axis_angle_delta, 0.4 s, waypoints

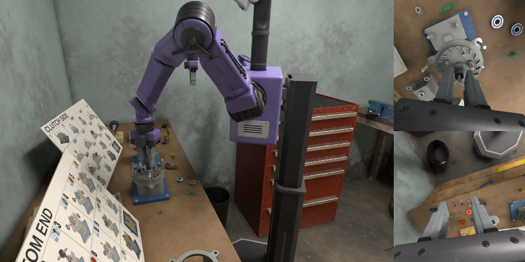R 419 -329 318, 0 0 -100, -39 92 0, 42. L 399 294 129, 0 0 -100, -100 2 0, 21. Base. Camera 1 1001 534, 27 -90 -34, -96 -28 -1

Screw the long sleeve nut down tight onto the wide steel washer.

right position: 0.0 -0.1 0.0; rotation: -0.68 0.69 -0.27 0.3
left position: 0.0 0.0 0.1; rotation: 0.00 -0.01 1.00 27.0
base: 0.0 0.0 0.0
